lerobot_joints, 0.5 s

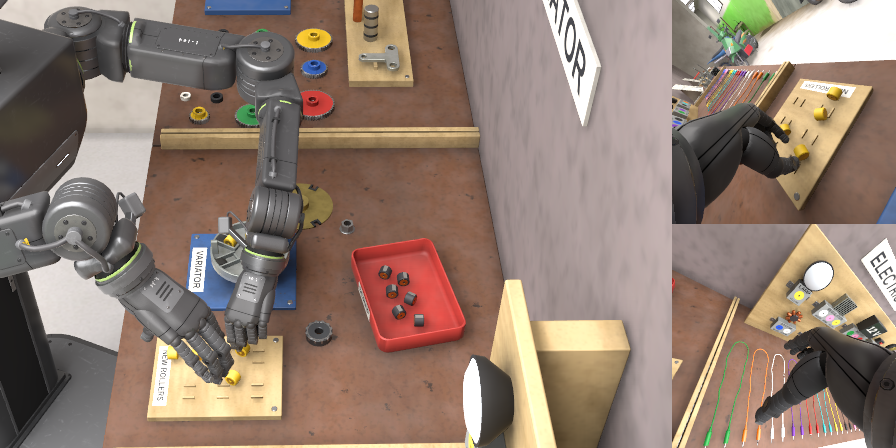R joints 141 54 -120 90 99 -72 32, 561 -308 342, 0 0 -100, 100 0 0, 81, tips 13 -10 103, 18 89 104, 3 90 105, -11 90 102, -24 88 86. L joints 87 21 -97 89 103 -48 -27, 494 -62 53, 0 0 -100, -4 100 0, 12, tips 12 -22 104, 13 -57 105, 5 -36 62, -8 -34 55, -18 -33 50. Torso joints 633. Base. Camera 979 -905 1235, -27 66 -70, 92 39 1
{"right_j1.pos": 141.0, "right_j2.pos": 53.9, "right_j3.pos": -120.1, "right_j4.pos": 89.8, "right_j5.pos": 98.6, "right_j6.pos": -71.6, "right_j7.pos": 32.4, "right_grip.pos": 100, "right_thumb_x.pos": 12.5, "right_thumb_y.pos": -10.4, "right_thumb_z.pos": 103.3, "right_index_x.pos": 17.7, "right_index_y.pos": 89.0, "right_index_z.pos": 104.3, "right_middle_x.pos": 3.3, "right_middle_y.pos": 89.6, "right_middle_z.pos": 105.3, "right_ring_x.pos": -10.5, "right_ring_y.pos": 89.9, "right_ring_z.pos": 102.2, "right_little_x.pos": -23.7, "right_little_y.pos": 87.8, "right_little_z.pos": 85.8, "left_j1.pos": 86.9, "left_j2.pos": 20.9, "left_j3.pos": -96.9, "left_j4.pos": 88.8, "left_j5.pos": 103.0, "left_j6.pos": -47.7, "left_j7.pos": -26.9, "left_grip.pos": 15, "left_thumb_x.pos": 12.2, "left_thumb_y.pos": -21.6, "left_thumb_z.pos": 104.2, "left_index_x.pos": 12.9, "left_index_y.pos": -56.7, "left_index_z.pos": 105.4, "left_middle_x.pos": 5.5, "left_middle_y.pos": -36.3, "left_middle_z.pos": 62.3, "left_ring_x.pos": -7.9, "left_ring_y.pos": -34.2, "left_ring_z.pos": 54.9, "left_little_x.pos": -17.9, "left_little_y.pos": -32.6, "left_little_z.pos": 49.8, "t1.pos": 632.9, "forward.pos": 0.0, "left.pos": 0.0, "turn_left.pos": 0.0}

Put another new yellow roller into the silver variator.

{"right_j1.pos": 141.0, "right_j2.pos": 53.9, "right_j3.pos": -120.1, "right_j4.pos": 89.9, "right_j5.pos": 98.6, "right_j6.pos": -71.6, "right_j7.pos": 32.4, "right_grip.pos": 100, "right_thumb_x.pos": 12.5, "right_thumb_y.pos": -10.3, "right_thumb_z.pos": 103.3, "right_index_x.pos": 17.8, "right_index_y.pos": 89.0, "right_index_z.pos": 104.3, "right_middle_x.pos": 3.3, "right_middle_y.pos": 89.6, "right_middle_z.pos": 105.3, "right_ring_x.pos": -10.6, "right_ring_y.pos": 89.9, "right_ring_z.pos": 102.2, "right_little_x.pos": -23.7, "right_little_y.pos": 87.8, "right_little_z.pos": 85.8, "left_j1.pos": 84.6, "left_j2.pos": 20.6, "left_j3.pos": -97.6, "left_j4.pos": 87.8, "left_j5.pos": 101.6, "left_j6.pos": -46.3, "left_j7.pos": -27.8, "left_grip.pos": 15, "left_thumb_x.pos": 12.3, "left_thumb_y.pos": -21.3, "left_thumb_z.pos": 104.2, "left_index_x.pos": 12.1, "left_index_y.pos": -55.8, "left_index_z.pos": 105.3, "left_middle_x.pos": 5.4, "left_middle_y.pos": -36.5, "left_middle_z.pos": 61.9, "left_ring_x.pos": -7.9, "left_ring_y.pos": -34.3, "left_ring_z.pos": 54.5, "left_little_x.pos": -17.5, "left_little_y.pos": -32.6, "left_little_z.pos": 49.2, "t1.pos": 632.9, "forward.pos": 0.0, "left.pos": -0.1, "turn_left.pos": 0.0}
